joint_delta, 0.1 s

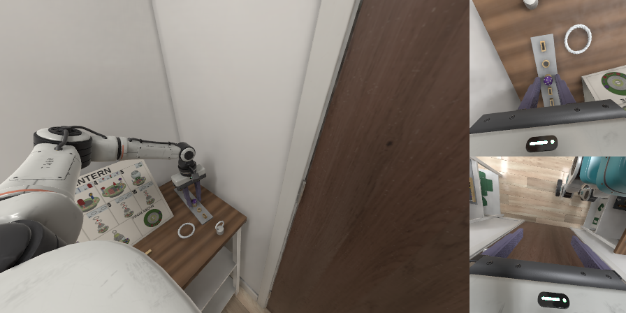R joints 152 69 -115 122 -54 108 -126, 296 -304 376, 0 0 -100, 0 100 0, 128. L joints 94 79 -118 88 92 -66 90, 402 521 39, 0 0 -100, -99 14 0, 39. Torso joints 399. Base. Head 40 32. Camera 139 58 590, 65 55 -53, 64 -77 0

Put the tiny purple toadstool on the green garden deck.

L499500500499500501500461 B500500500 E500500
